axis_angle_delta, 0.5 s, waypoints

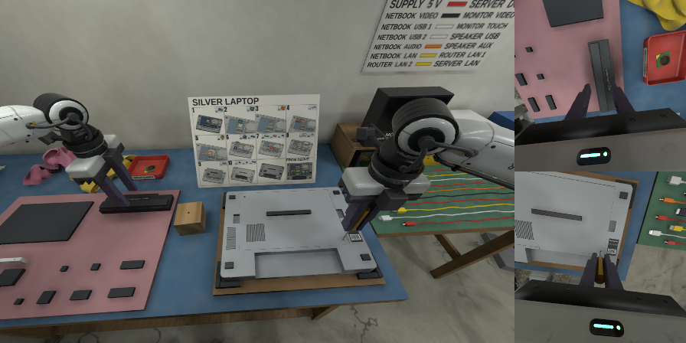R 374 -223 940, 0 0 -100, 5 -100 0, 17. L 490 376 902, 0 0 -100, 100 5 0, 46. Base. Head 0 45. Camera 151 0 1335, 71 0 -71, 0 -100 0

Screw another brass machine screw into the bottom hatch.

right position: 0.0 0.1 -0.6; rotation: -0.01 0.00 1.00 48.2; gripper: 0.0
left position: 0.0 0.0 0.0; rotation: -0.07 0.96 -0.28 0.1
base: 0.0 0.0 0.0
